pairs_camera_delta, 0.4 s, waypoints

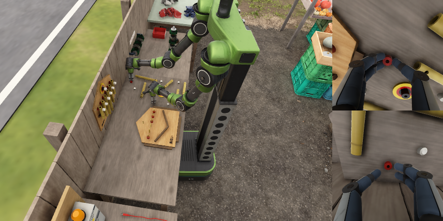R -320 -297 1952, -9 66 75, 11 75 -65, 29, tips 0 -24 145, 12 23 146, -12 23 146. L -117 -87 1840, -3 65 76, -28 -74 62, 15, tips 0 18 146, 12 -14 147, -12 -14 148. Base. Camera 2225, 4 -61 -79

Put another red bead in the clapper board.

R: position x=+0 y=+0 z=+0 grip=+1 thumb thumb_x=+0 thumb_y=-1 thumb_z=+0 index index_x=+0 index_y=+0 index_z=+0 middle middle_x=+0 middle_y=+0 middle_z=+0 | L: position x=+1 y=-19 z=-35 rotation rx=-0.2 ry=-0.2 rz=-0.5 grip=-15 thumb thumb_x=+0 thumb_y=-12 thumb_z=-6 index index_x=+0 index_y=+9 index_z=-5 middle middle_x=+0 middle_y=+10 middle_z=-5 | base forward=+0 left=+0 turn_left=+0.0
